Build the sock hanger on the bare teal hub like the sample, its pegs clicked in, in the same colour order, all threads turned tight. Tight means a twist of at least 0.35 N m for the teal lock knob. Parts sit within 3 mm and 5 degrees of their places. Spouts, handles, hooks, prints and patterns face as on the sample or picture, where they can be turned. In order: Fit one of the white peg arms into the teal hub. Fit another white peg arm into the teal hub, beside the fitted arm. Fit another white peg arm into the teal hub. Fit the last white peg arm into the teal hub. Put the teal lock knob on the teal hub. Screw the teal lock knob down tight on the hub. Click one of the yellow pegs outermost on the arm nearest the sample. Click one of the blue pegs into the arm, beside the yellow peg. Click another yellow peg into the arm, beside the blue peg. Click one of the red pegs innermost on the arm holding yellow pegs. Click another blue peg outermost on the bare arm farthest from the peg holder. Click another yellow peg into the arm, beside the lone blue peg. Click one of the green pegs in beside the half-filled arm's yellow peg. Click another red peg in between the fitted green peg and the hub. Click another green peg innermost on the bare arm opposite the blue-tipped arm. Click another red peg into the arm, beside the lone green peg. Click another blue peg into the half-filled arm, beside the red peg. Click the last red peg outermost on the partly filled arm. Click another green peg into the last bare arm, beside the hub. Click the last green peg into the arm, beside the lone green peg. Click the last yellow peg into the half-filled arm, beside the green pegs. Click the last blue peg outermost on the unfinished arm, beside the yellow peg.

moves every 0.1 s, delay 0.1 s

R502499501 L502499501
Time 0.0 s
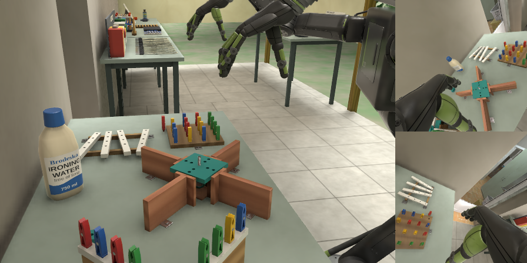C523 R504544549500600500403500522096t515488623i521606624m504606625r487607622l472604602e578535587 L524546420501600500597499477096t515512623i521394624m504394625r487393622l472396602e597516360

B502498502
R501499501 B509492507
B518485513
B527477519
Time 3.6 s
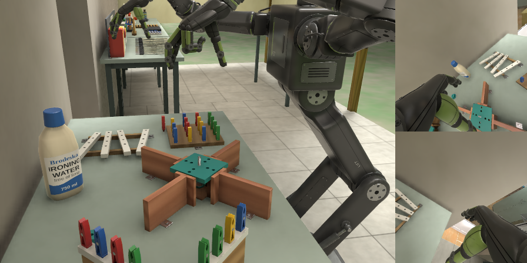C523 R438544561500600500400500493096t515488623i521606624m504606625r487607622l472604602e498535619 L495546444501600501600499507096t515512623i523394624m506394625r489460568l478461563e583516408

R511496513 L493508511t500488501i500515501m500512500
R521493526 L485518521t500488501i501514501m500512500r500500499
R526491535e514495533 L481524528t500487500i501511500m500512500
R528490537e518491536 L480526530500501500500t500488500i500511500m500512500
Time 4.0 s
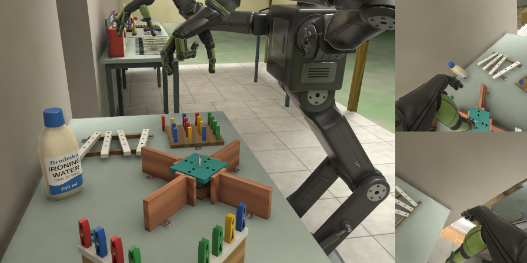C523 R446542570499600500400499493096t515488623i521606624m504606625r487607622l472604602e502535628 L489553451501600500600499507075t515499624i524411626m506407625r490460566l479461560e578506411

R528490536e522488537 L479527529t500487500i500511500m500512500
R528491534e523490534 L479527527500501501500t500487500i500511500m500512500
R529489534 L479527527t500489500i500512500m500512500
R529489535e525497530 L479527528501501501500t500490500i500511500m500512500
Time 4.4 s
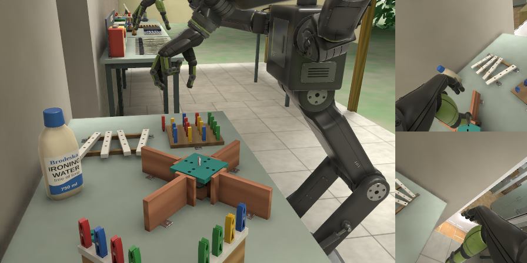C523 R458538585499600500400499493096t515488623i521606624m504606625r487607622l472604602e513532644 L480565463502600500600499505044t515483624i524425626m506423625r490460566l479461560e563497419

R528490536e529493530 L479527528501501501500t500491500i500506500m500505500
R527490535e530495528 L479526527500501501500t500497500i500503500m500505500
R528490534e529499524 L479526527500501501500t500497500e459511515
R529489534 L479526527t500495499i500504499m500504499r500500499l500500499e459517514
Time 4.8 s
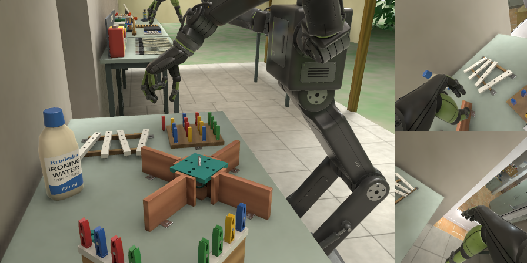C523 R469535599499600500400499493096t515488623i521606624m504606625r487607622l472604602e523530654 L471576474501600500600499504030t515476624i524432626m506431625r490460566l479461560e549494426

R528490533 L479526526501501501500t500498500i500500499m500501500r499500500e462514518
R528490533 L479526526i500499500e464520516
R528490534 L480526526500501501500e465523517
R528490534 L480527525e467521521
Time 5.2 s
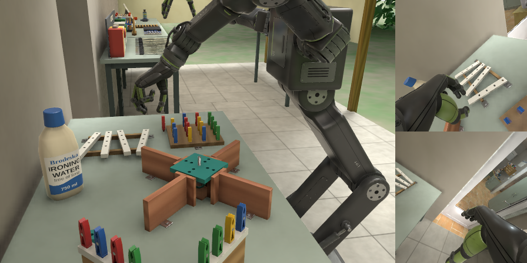C523 R481531614499600500400499493096t515488623i521606624m504606625r487607622l472604602e537531663 L461588486501600500600499503027t515474624i524432625m506432625r490460566l478461559e532502433

R528490533 L482528522500501501500r501500500e472529515
R528490532 L489522514e482529505
R518493519 L497509503
hold
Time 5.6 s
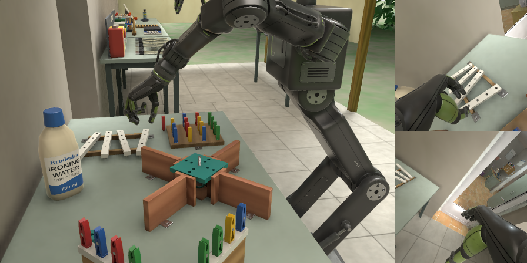C523 R493527629499600500400499493096t515488623i521606624m504606625r487607622l472604602e553532670 L455599494501600499600499501027t515474624i524432625m506432625r490460566l479461559e520514439

L501499498l500500501
hold
hold
R501499500
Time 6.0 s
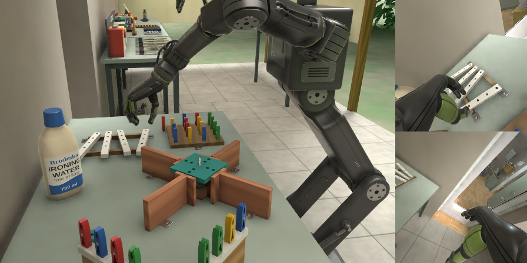C523 R493527629500600500400500493096t515488623i521606624m504606625r487607622l472604602e553532670 L455599494500600500600500501027t515474624i524432625m506432625r490460566l478461560e520514439

L502498500
L503497499
hold
hold
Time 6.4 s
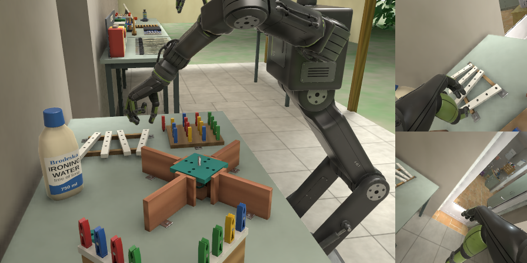C523 R493527629500600500400500493096t515488623i521606624m504606625r487607622l472604602e553532670 L455598494500600500600500501027t515474624i524432625m506432625r490460566l478461560e520513439

hold
L511492488
L523483476
L532476467
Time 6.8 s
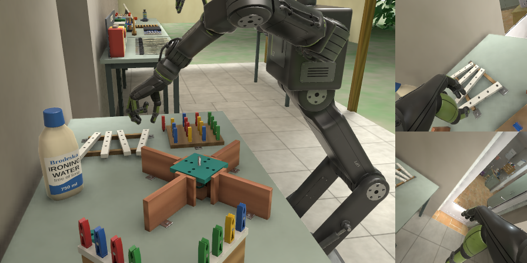C523 R492527629500600500400500493096t515488623i521606624m504606625r487607622l472604602e553532670 L458596491500600500600500501027t515474624i524432625m506432625r490460566l478461560e522513437

L537474463
L539473461500500500500
L538473460e558505463
L538472460e562515465
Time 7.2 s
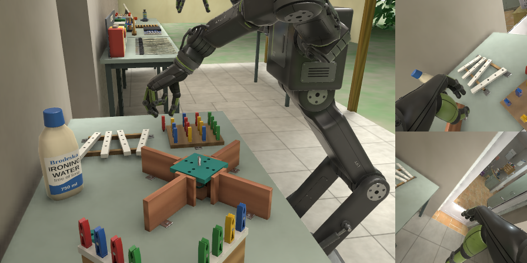C523 R493527629500600500400500493096t515488623i521606624m504606625r487607622l472604602e553532670 L474585475499600500600501502027t515474624i524432625m506432625r490460566l478461560e542509421

L538473460e563525470
L537474462
L535476465
L529480471
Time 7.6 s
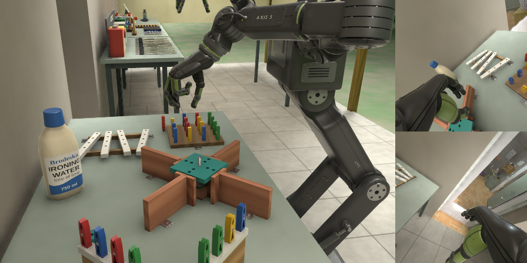C523 R493527629500600500400500493096t515488623i521606624m504606625r487607622l472604602e553532670 L490574458499600501600501501027t515474624i524432625m506432625r490460566l478461560e569520408

L522484477499500499500
L513491487
hold
hold
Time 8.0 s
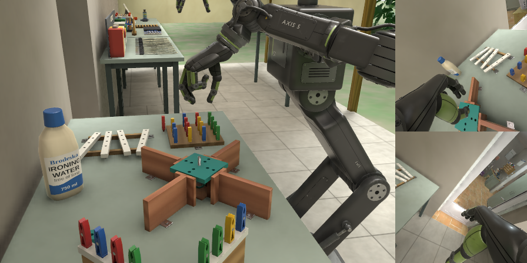C523 R493527629500600500400500493096t515488623i521606624m504606625r487607622l472604602e553532670 L498568450500600500600500501027t515474624i524432625m506432625r490460566l478461560e581537404

hold
hold
hold
L500499499
L499499499
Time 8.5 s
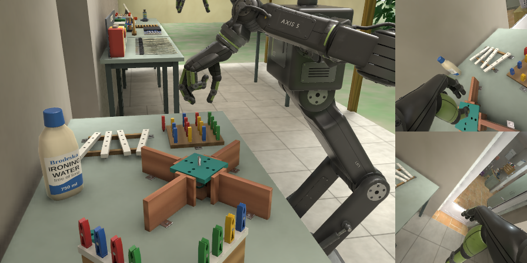C523 R493527629500600500400500493096t515488623i521606624m504606625r487607622l472604602e553532670 L497568450500600500600500501027t515474624i524432625m506432625r490460566l478461560e581536404

hold
hold
L501499500
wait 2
L500500498500499501500
L500501495501498501500
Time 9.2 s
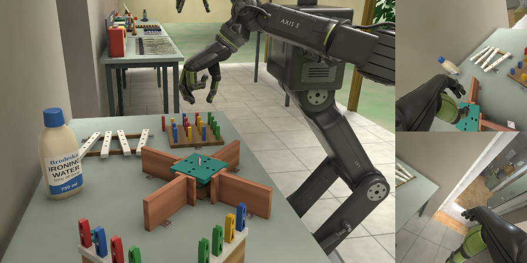C523 R493527629500600500400500493096t515488623i521606624m504606625r487607622l472604602e553532670 L497568450500600500600500501027t515474624i524432625m506432625r490460566l478461560e581536404

L499502493502496500500
L498504490503495500500
L498506488503494500500
Re499500500 L497508487504493500500e503517501
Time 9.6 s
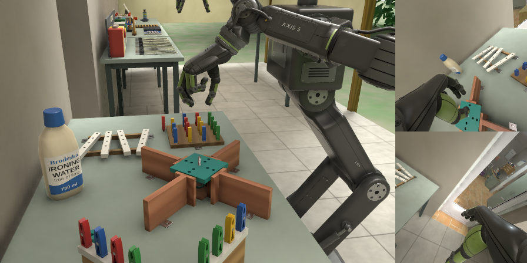C523 R493527629500600500400500493096t515488623i521606624m504606625r487607622l472604602e553532670 L496570447499600503600500507027t515474624i524432625m506432625r490460566l478461560e583540404

L496510488505493500500e502520501
L495512489506493500500e500523502
L494516490507492500500e497525504
L491518494507493500500e493527505
